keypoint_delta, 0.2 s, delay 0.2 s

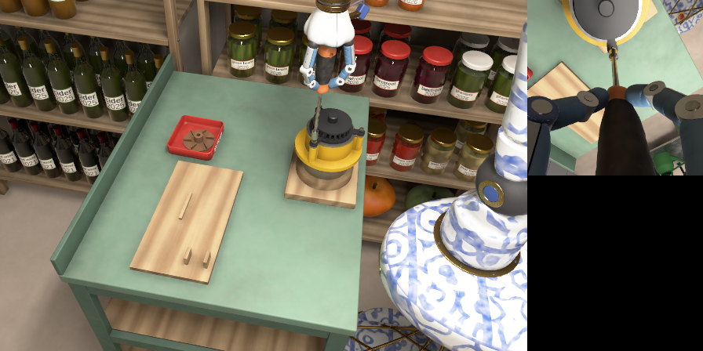R 132 553 767, 0 100 -7, 20 -7 -98, 18, tips 0 -14 146, 17 9 145, -16 9 146. Base. Camera 879, 2 73 68, 100 -3 0

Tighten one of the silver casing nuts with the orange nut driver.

R501506499502498487496501516t500506497i473495485m527494485 B500500500
